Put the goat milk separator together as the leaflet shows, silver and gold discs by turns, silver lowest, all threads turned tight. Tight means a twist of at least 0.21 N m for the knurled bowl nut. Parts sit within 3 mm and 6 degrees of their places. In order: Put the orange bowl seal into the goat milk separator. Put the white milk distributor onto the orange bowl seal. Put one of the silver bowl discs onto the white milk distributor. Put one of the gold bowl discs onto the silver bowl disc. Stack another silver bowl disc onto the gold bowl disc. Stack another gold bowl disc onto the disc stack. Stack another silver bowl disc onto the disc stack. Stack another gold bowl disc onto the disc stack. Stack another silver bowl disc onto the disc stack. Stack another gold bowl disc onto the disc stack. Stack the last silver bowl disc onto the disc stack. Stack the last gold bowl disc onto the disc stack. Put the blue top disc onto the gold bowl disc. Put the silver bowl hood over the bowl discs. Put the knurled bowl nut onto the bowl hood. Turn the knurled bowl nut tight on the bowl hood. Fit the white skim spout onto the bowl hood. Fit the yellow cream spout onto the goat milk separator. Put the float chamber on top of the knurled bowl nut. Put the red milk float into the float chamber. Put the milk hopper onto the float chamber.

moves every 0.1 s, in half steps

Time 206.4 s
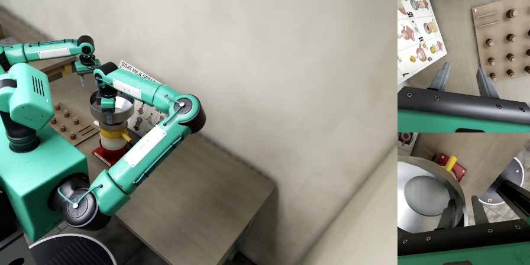C543 R442722489500600499513499401030e515656432 L400744573500600500413500450050e313703541

R500464498e493484493
R500442498e490474487
R503426494
R519424473
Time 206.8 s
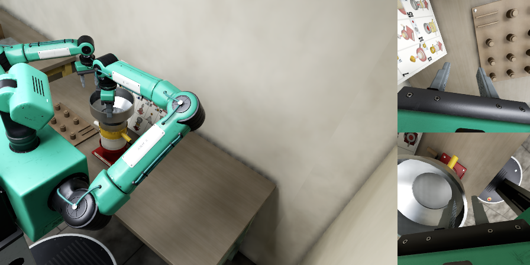C543 R442711489500600500513499401030e514651429 L400744573500600500413500450050e313703541

R538434449500500500520
R560452423
R572466408e562500405
R574480403e561506399
